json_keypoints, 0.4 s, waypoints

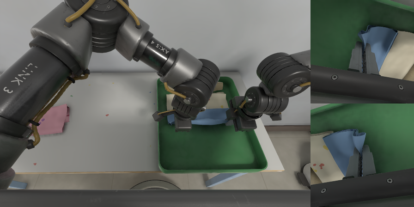R 401 -289 42, 20 0 -98, -98 -1 -20, 4. L 398 -89 42, 20 0 -98, 98 1 20, 4. Base. Head 0 55. Camera 122 0 566, 57 0 -82, 0 -100 0
{"right": {"points": [376.1, -289.3, 159.4, 412.3, -289.0, 44.4, 388.9, -289.2, 39.5]}, "left": {"points": [374.0, -88.6, 159.9, 409.8, -88.6, 44.7, 386.5, -88.8, 39.9]}, "base": [0.0, 0.0, 0.000], "head": [0.001, 0.961]}

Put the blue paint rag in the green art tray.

{"right": {"points": [365.1, -289.6, 143.0, 404.1, -289.2, 28.8, 380.4, -289.4, 23.3]}, "left": {"points": [363.0, -88.9, 143.8, 402.0, -88.9, 29.6, 378.3, -89.1, 24.1]}}
